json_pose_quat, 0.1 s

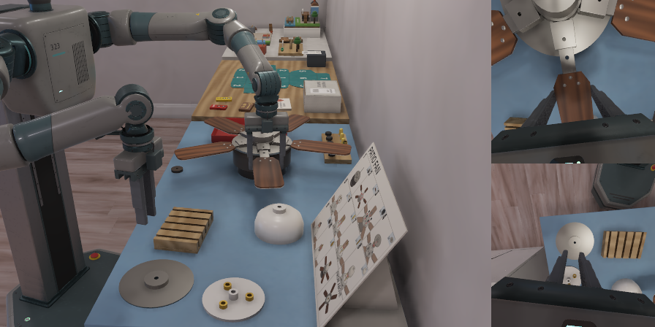R 605 -400 197, 0 0 -100, -3 100 0, 28. L 722 108 109, 1 -2 -100, 92 38 0, 84. Base. Camera 1147 -1209 771, -32 85 -43, 94 35 -1
{"right": {"position": [0.605, -0.400, 0.197], "rotation": [0.002, 0.018, -1.000, 0.000], "gripper": 0.028}, "left": {"position": [0.722, 0.108, 0.109], "rotation": [0.009, 0.556, 0.831, -0.008], "gripper": 0.084}, "base": [0.000, 0.000, 0.000]}

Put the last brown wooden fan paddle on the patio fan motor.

{"right": {"position": [0.604, -0.400, 0.198]}, "left": {"position": [0.716, 0.121, 0.110], "rotation": [0.003, 0.556, 0.831, -0.003], "gripper": 0.074}}
